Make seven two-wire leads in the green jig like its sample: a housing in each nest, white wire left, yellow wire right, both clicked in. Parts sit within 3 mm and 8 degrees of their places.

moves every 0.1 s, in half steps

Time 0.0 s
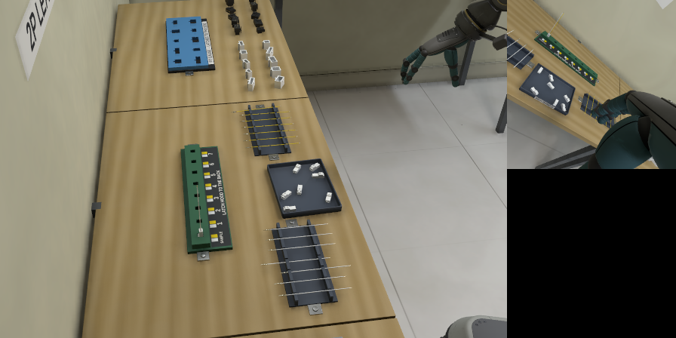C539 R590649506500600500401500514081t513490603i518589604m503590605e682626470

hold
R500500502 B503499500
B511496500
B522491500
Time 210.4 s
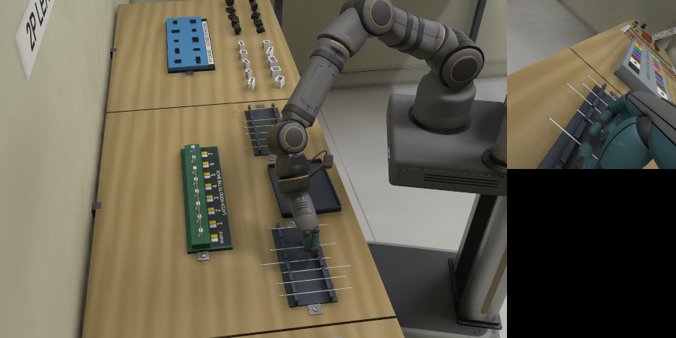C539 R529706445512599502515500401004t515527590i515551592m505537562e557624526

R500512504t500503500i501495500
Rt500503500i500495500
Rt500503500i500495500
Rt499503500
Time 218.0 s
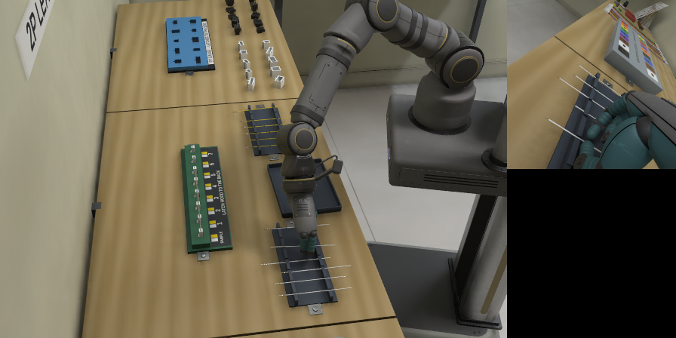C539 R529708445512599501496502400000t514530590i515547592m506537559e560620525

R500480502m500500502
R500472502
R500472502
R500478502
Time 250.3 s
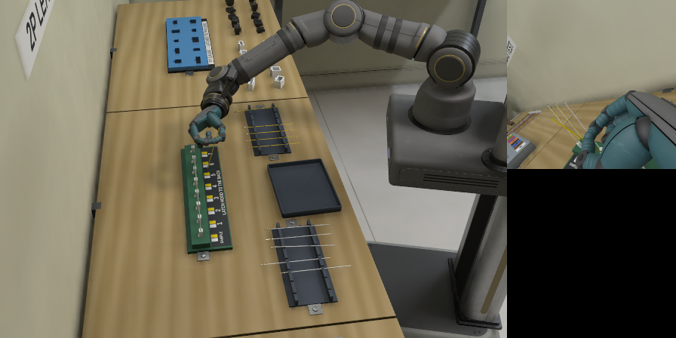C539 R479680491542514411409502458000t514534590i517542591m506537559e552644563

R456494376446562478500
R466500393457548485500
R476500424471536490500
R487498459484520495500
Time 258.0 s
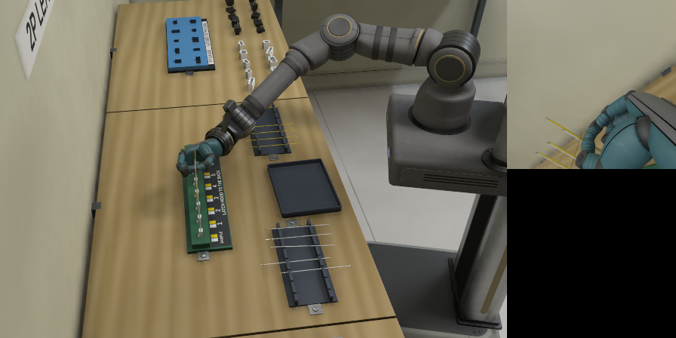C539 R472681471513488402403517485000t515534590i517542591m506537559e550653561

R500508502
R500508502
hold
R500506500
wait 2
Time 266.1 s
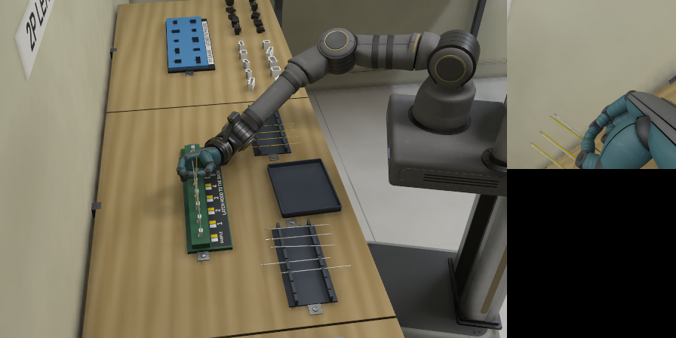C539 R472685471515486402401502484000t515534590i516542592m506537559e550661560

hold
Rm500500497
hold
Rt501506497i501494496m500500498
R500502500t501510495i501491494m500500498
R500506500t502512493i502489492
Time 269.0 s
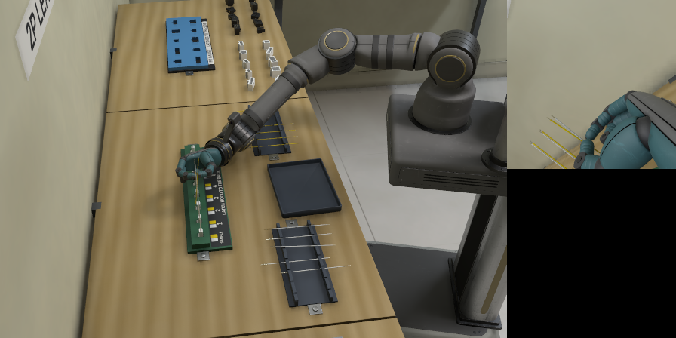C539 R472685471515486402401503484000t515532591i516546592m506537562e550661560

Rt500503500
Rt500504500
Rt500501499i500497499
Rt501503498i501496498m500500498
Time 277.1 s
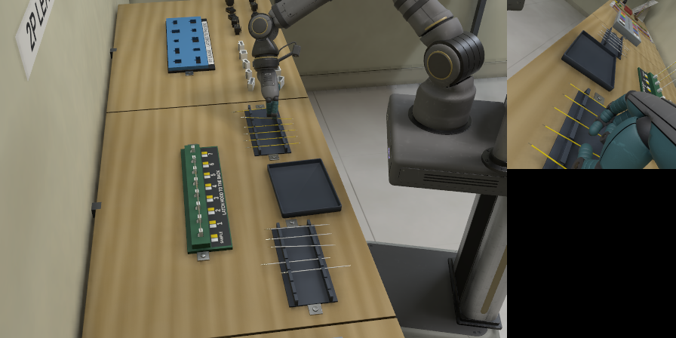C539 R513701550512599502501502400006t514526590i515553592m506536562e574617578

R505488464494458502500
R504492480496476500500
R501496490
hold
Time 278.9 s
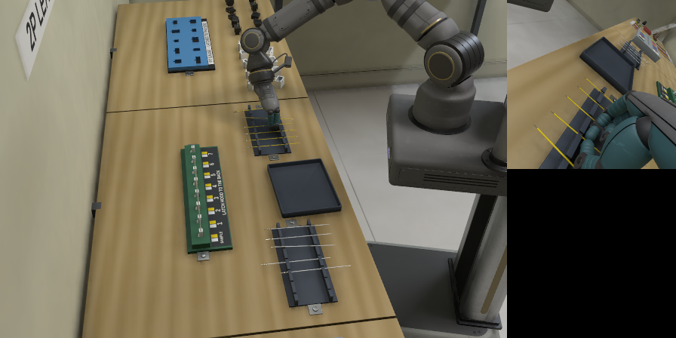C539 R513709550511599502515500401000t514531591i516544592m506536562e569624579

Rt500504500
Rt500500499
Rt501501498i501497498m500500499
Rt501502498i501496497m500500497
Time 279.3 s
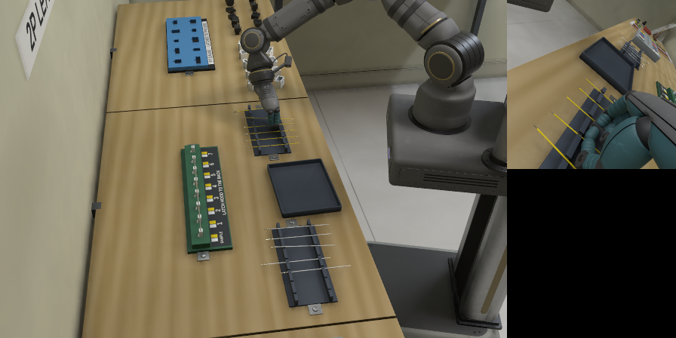C539 R513708550511599502515500401000t515533590i516543592m506536562e569624579

Rt501503499
Rt500504499i500496498m500500497
R500494502m500500497
R500484500t500503499i501497498
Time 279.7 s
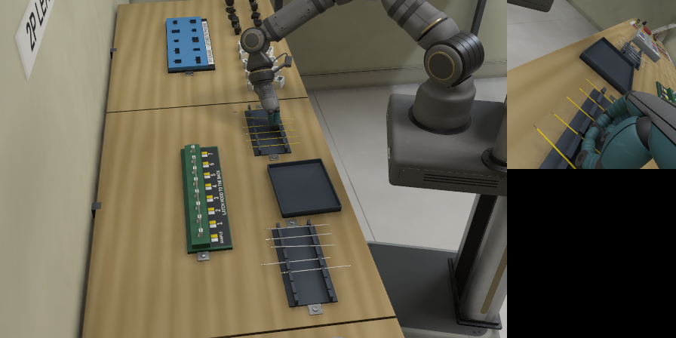C539 R513708550511599502515500401000t515533590i516542591m506537558e569624579

R496466496500504498500m500500497
R491446487501508492500
R480438468502520480500
R464442445503534464500
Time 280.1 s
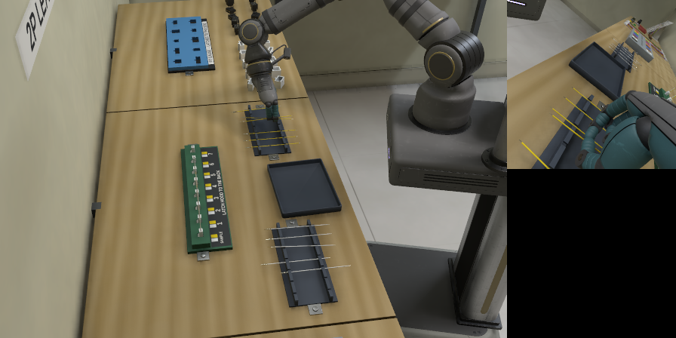C539 R512702548514599502512500401000t515534590i517542591m506537555e569621577

R450454424500548452500
R441464409497556442500
R439470405491560439500
R440472403487562439500
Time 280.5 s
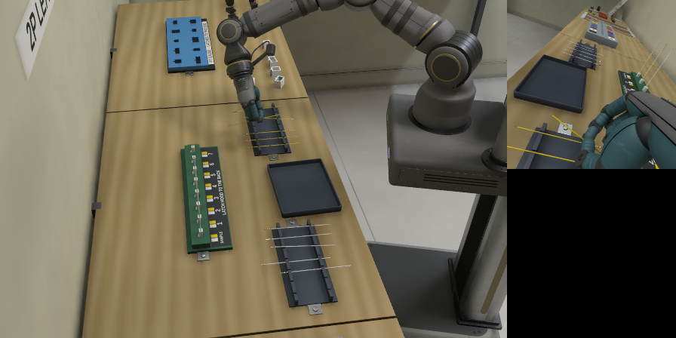C539 R505694535541591493484500401000t515534590i517542591m506537555e559628568

R441474405481564440500
R441472407475564442500
R443474409468564443500
R443474409462564447500
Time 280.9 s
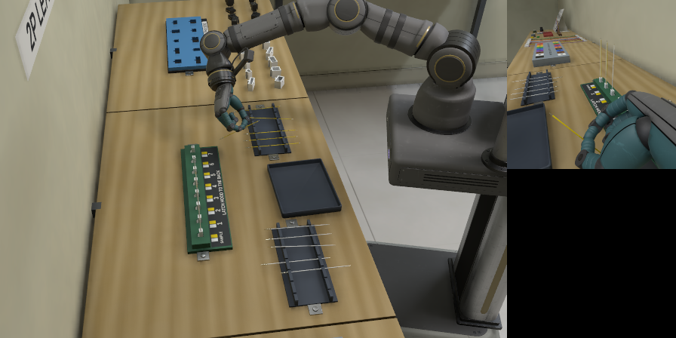C539 R494688516563566460446501416000t515534590i517542591m506537555e552639562

R445474407458566450500
R445474407453566454500
R447474408449566458500
R449478408447566464500
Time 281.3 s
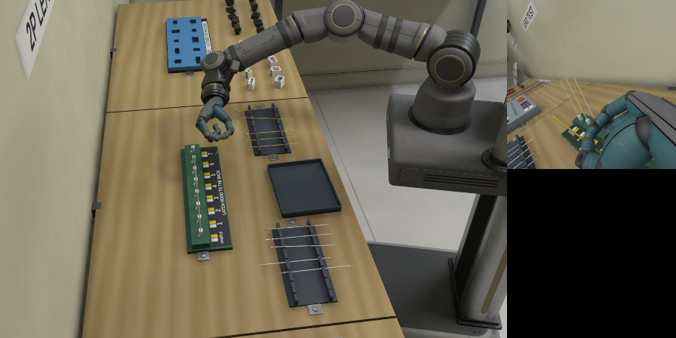C539 R484683498556533424419502441000t515534590i517542591m506537555e552643562

R450482400444566469500
R453490386444564475500
R459496390451556480500
R471500411463542487500
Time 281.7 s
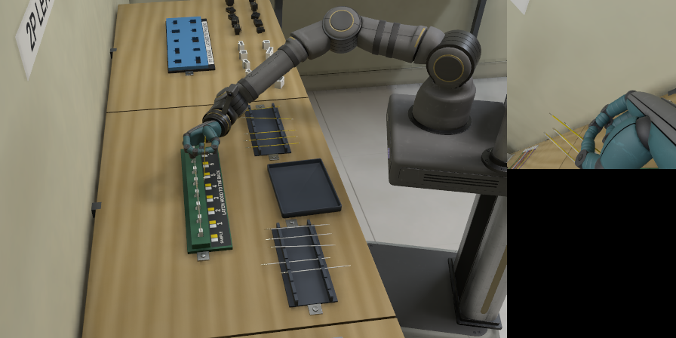C539 R475679479527497404404502473000t515534590i517542591m506537555e551651564

R482498444477528492500
hold
hold
hold
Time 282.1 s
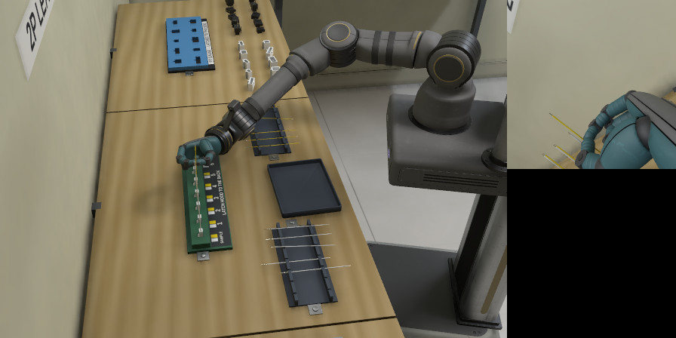C539 R472679472514487402401503485000t515534590i517542591m506537555e551658564

hold
hold
R500506496502500496500
R499510492504500494500
R499512490
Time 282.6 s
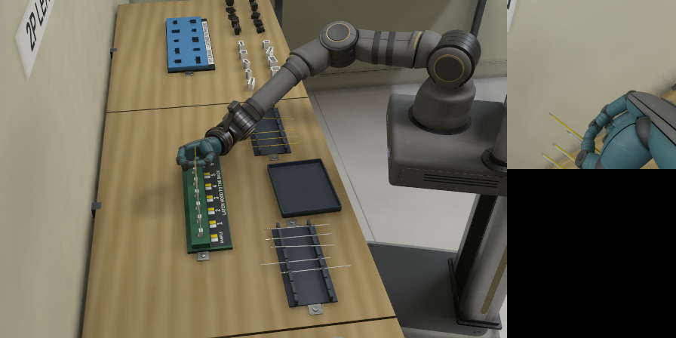C539 R472679472514487402401505485000t515534590i517542591m506537555e551658563

R498510494504500498500
R498508498
R500508502
R500508502
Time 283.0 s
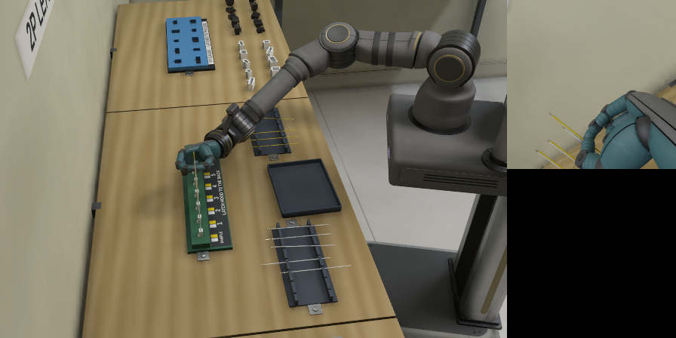C539 R471681471514489402401506485000t515534590i517542591m506537555e550658562

R502510502
R500506500
hold
hold
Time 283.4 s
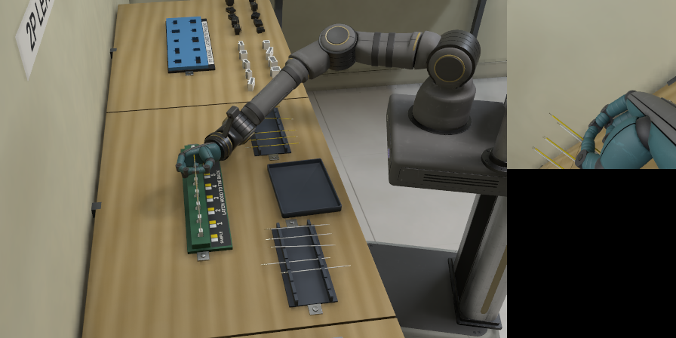C539 R471683471514489402401506485000t515534590i517542591m506537555e550659562

hold
hold
R502504502i500496497m500500501
R502508502m500500502
R500516502t501502499
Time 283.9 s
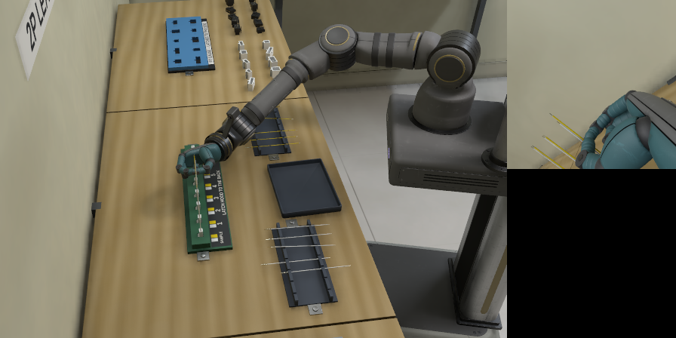C539 R472683471514489402401506485000t515534590i516542591m506536556e550660562

R500520502m500500502
R500520500
R500518502
hold
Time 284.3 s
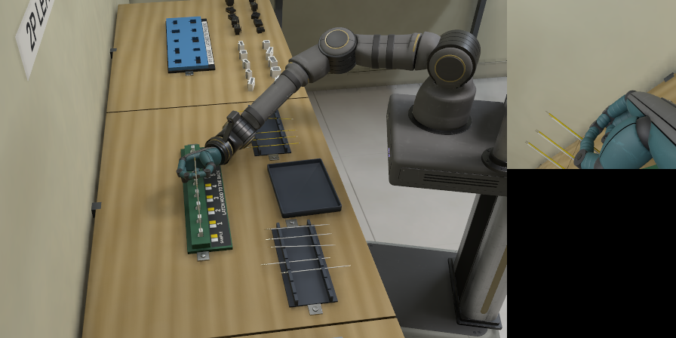C539 R471686471514489402401506485000t516533590i516542591m506536558e550661561

R500508502
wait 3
Rt499501500i500498499
R500500502t500501500i500499500
Rt500499500i500501500
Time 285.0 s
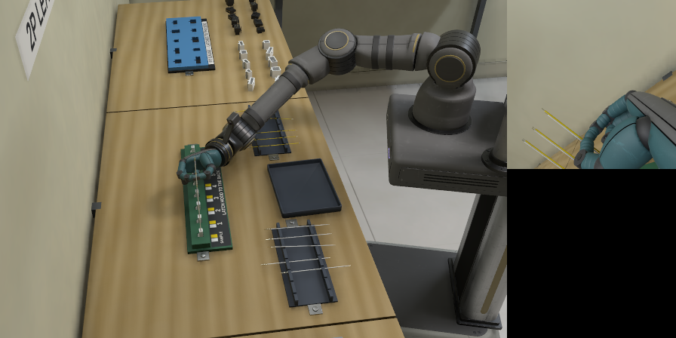C539 R471687471514489402401506485000t516533590i516542592m506536558e550662561

Rt500498500i500502500
Rt500497500i500503500
Rt500494500i499508500m500500501
R500494500498500502500t499494500i499508500m500500503
R500488500496500502500t499497500
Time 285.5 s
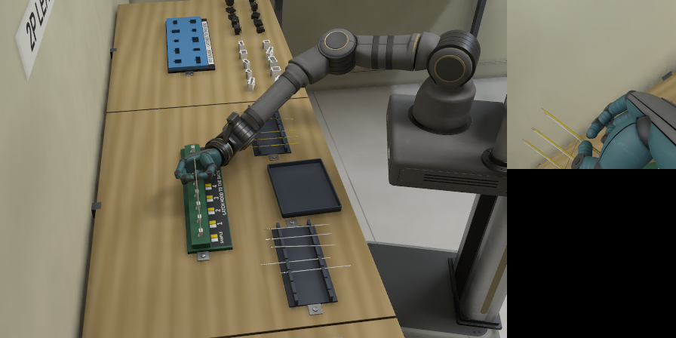C539 R471687471514489402401506485003t516528590i515550591m506536559e550662561

R500484500494500504500t499499500m500500503
R502484502494500504500
R502490502496500504500
hold
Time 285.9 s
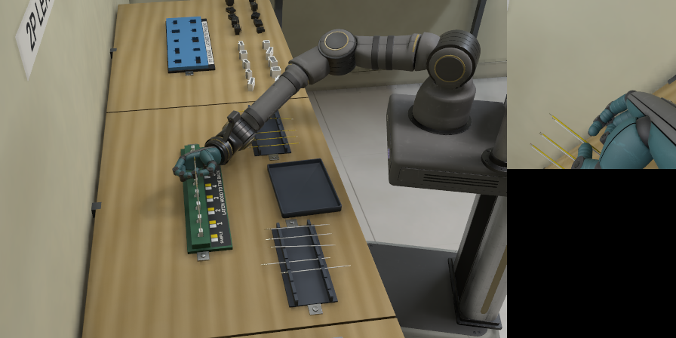C539 R472684471514486402401503485005t515527590i515552592m506536562e550662561

R500498502
Rt500503500i500497500
Rt500506500i500495500
Rt500505500
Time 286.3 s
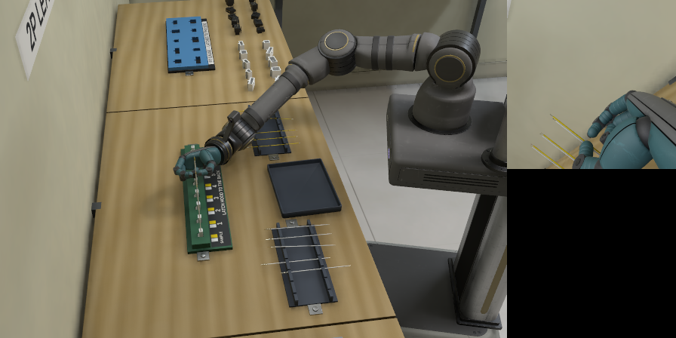C539 R471684471514486402401503485000t515530590i515549592m506536562e550662561

Ri501495500
Rt500502500i501495500
Rt500503500i501495500
Rt500503500
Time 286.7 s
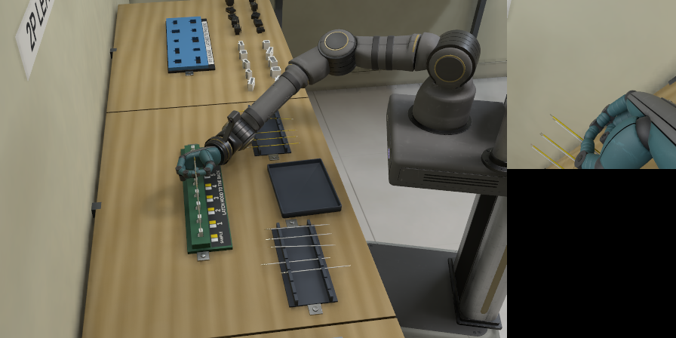C539 R471684471514486402401503485000t515533591i516544592m506536562e550662561

Rt500504500
Rt500501499i500498499
Rt500502498i500496498m500500498
Rt501504497i501494496m500500497
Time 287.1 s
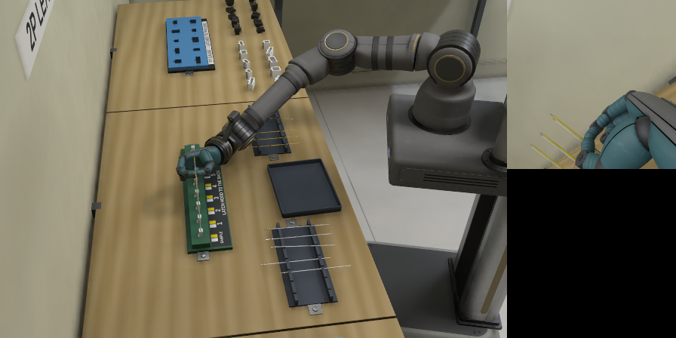C539 R471684471514486402401503485000t515534591i516543592m506536561e550662561

hold
Ri501495497m500500497
hold
Rm500500497
hold
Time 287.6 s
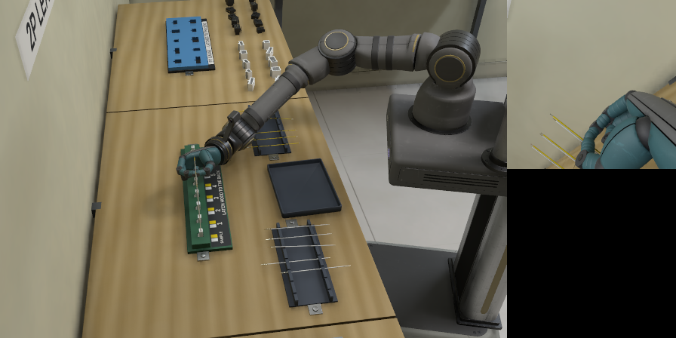C539 R471684471514486402401503485000t515534591i516542592m506536557e550662561

Rt501506496i501494496m500500497
R500504500t501511494i502490493
R500508500t502514492i503488491m500501498
R502514500t502514491
R500518502i503487490
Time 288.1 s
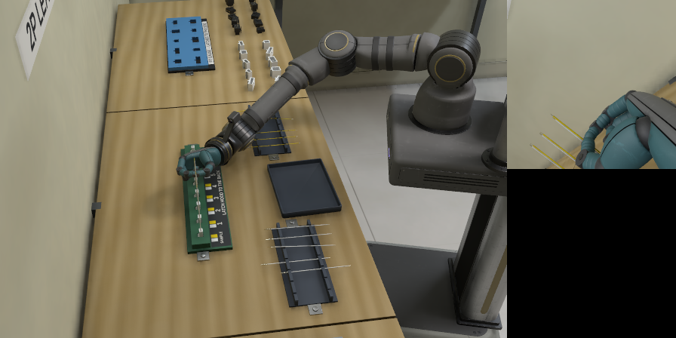C539 R471684471514486402401503485000t515534591i516542592m506537554e550663561

R500516502m500501499
hold
hold
hold
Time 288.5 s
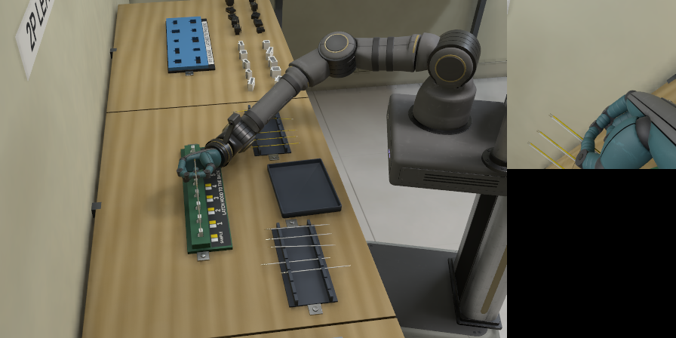C539 R472686471514486402401502485000t515534591i516542592m506538553e550663560

hold
R500504500t501507496i502493496
R500500500t499500500i500499500
Rt500499500i500501500
R502500502t500498500i500502500
R511498515502498500500t500497500i500503500
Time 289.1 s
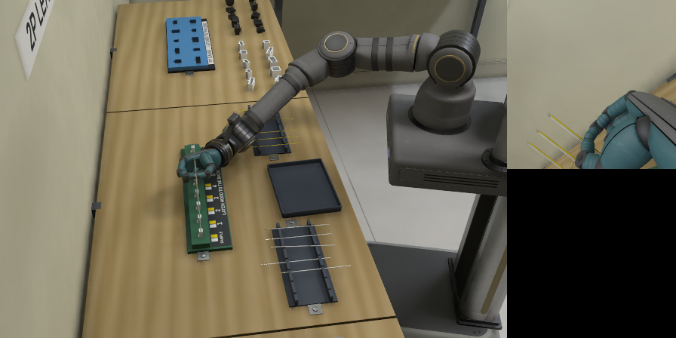C539 R472686471514486402401503485000t515533591i516543592m506538553e550663561

R528496528506494502500t500495500i499506500m500499502
R567496535516482505500t500493500i499508500m500499505
R604500530529468508500t500496500m500498506
R611504511543454515500m499499506
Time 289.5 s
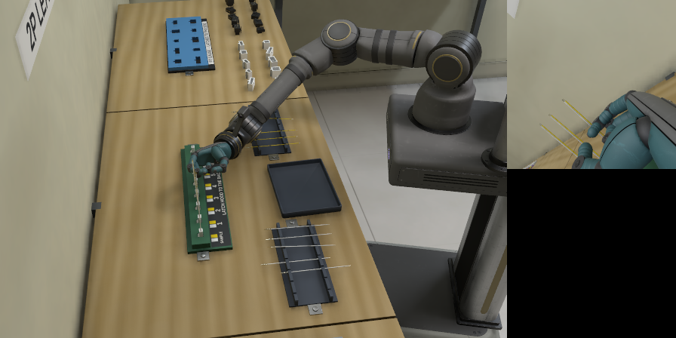C539 R481686475523494403403502477004t515527591i515551592m506537557e553657569

R599510492554442522500m499500504
R576512474558434529500m500500503
R565512465559432535500
R559510463555432540500m500500501
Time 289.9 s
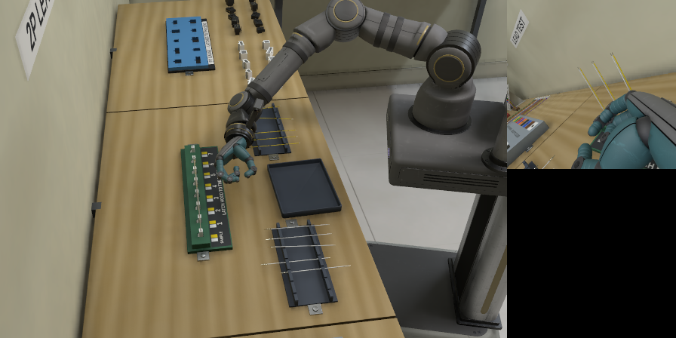C539 R497689473553529420416501445005t515527591i515552592m505536562e552641562

R559510461550432546500
R559512461546432552500
R561514461542432555500
R563514461535434559500
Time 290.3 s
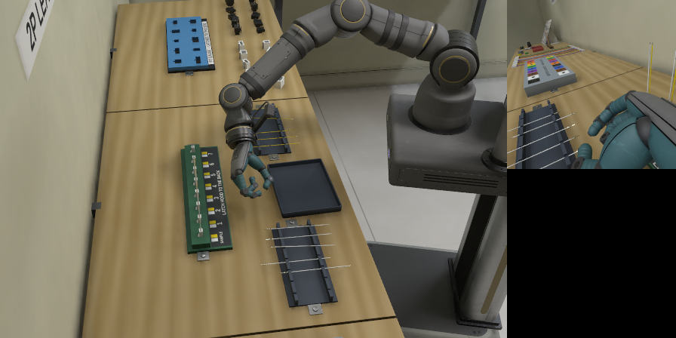C539 R508693467563565458444500417005t515527591i515552592m505536562e551632548

R565514461529434561500
R565514463521434564500
R567516463515434565500
R567516467509436565500
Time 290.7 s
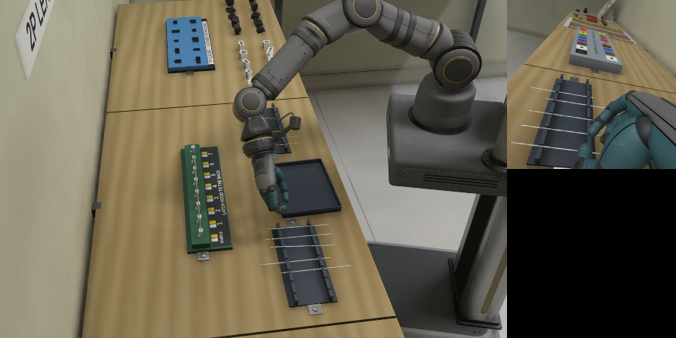C539 R518697461544589491480500402005t515527591i515552592m505536562e555625539

R565516469503440560500
R552512478500452548500
R537508485497464534500
R519504493498480520500
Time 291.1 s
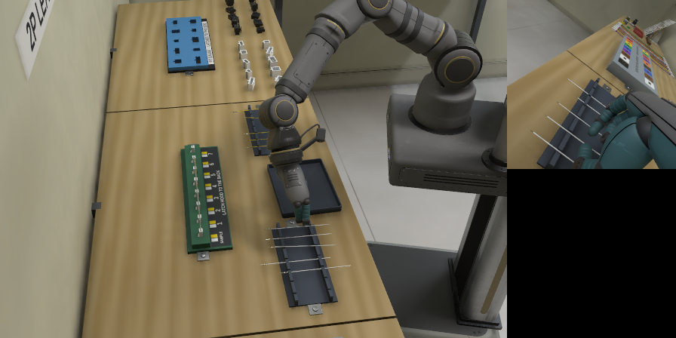C539 R527699457515599502511500401005t515527591i515552592m505536562e558619536

hold
hold
hold
hold
R500508506500504498500
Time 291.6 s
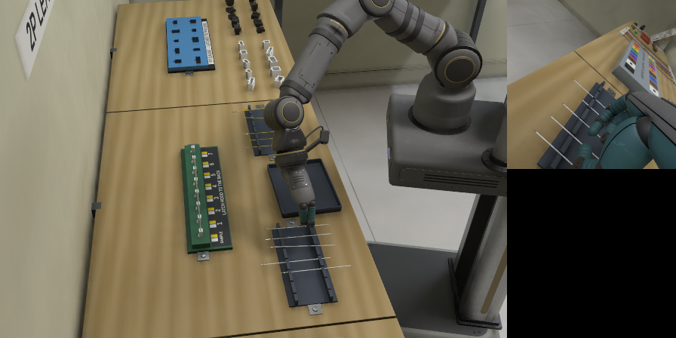C539 R527700456511599502515500401005t515527591i515552592m505536562e559619536

R499520510500506496500
R499536516500508496500
R499546516500510496500t500503500i500497500
R499540514500508496500t500505500i501494500
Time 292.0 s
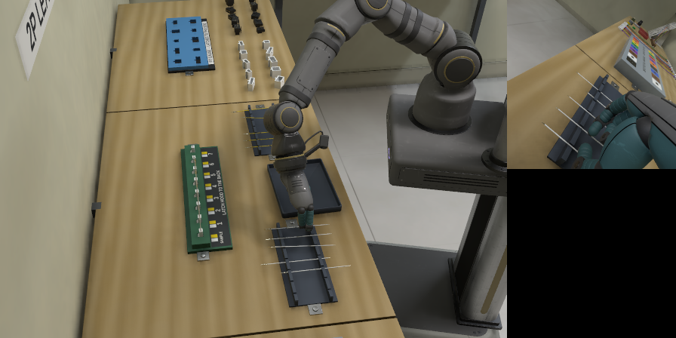C539 R527705458513599502511500401004t515527591i515552592m505536562e557621537

R497528508
Rt500504500i501494500
Ri500495499
Rt500503499i500496499
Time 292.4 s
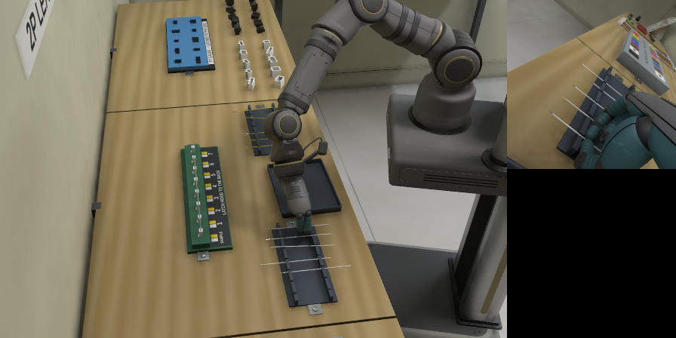C539 R527709459514599502509500400000t515532591i516544592m505536562e556623537

Rt500504499
Rt500500499
Rt501502498i501497498m500500499
Ri501496498m500500498
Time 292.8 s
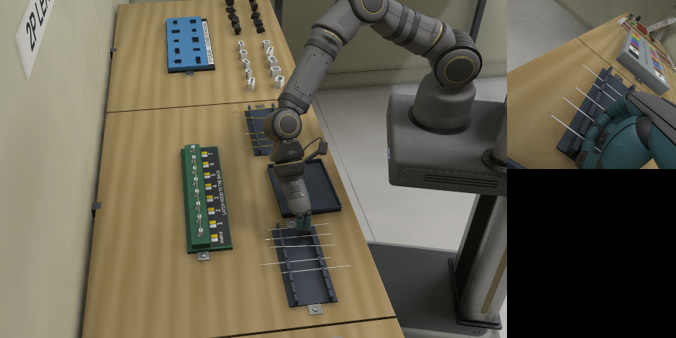C539 R527709459514599502509500400000t515533590i516543592m505536562e556622537

Rt500503499m500500497
hold
R500498502m500500497
R500490502
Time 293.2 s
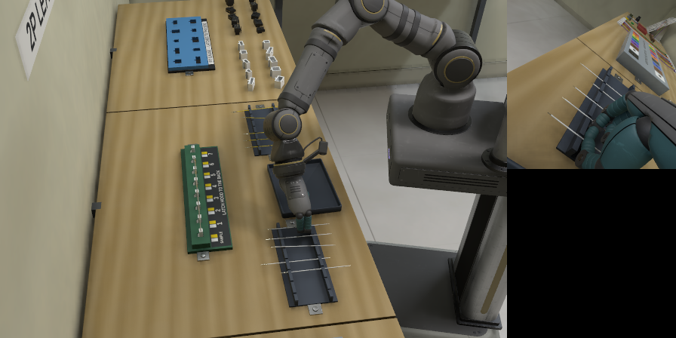C539 R527709459514599502509500400000t515533590i516542591m505536559e556622537

R500476502i500497498m500500498
R496454506500506494500
R487440511501512488500m500501498
R468438522500526472500
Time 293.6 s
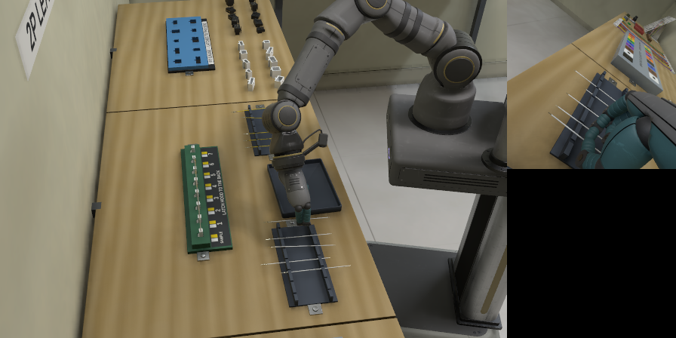C539 R526703460517599502506501400000t515534590i516542591m505537556e558620538

R453446530499540458500
R441458539494552445500
R434466545491558441500
R432470549485560439500
